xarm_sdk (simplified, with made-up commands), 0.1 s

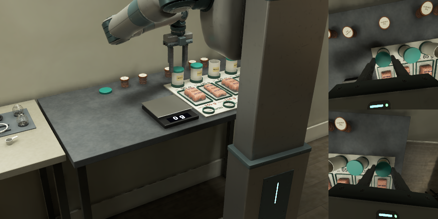R 619 -428 97, 1 0 -100, 0 -100 0, 59. L 580 -10 97, 1 0 -100, 9 -100 0, 58. Base. Camera -921 709 761, 81 -35 -47, -40 -92 -1
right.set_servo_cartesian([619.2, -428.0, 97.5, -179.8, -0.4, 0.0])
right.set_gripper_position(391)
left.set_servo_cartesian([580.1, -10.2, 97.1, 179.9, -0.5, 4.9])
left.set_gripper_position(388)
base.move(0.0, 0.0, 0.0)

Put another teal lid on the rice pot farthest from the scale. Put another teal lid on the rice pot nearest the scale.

right.set_servo_cartesian([618.8, -428.1, 97.4, -180.1, 0.0, 0.0])
right.set_gripper_position(457)
left.set_servo_cartesian([579.4, -10.6, 96.8, 179.9, -0.1, 5.0])
left.set_gripper_position(461)
base.move(0.0, -0.1, 0.0)
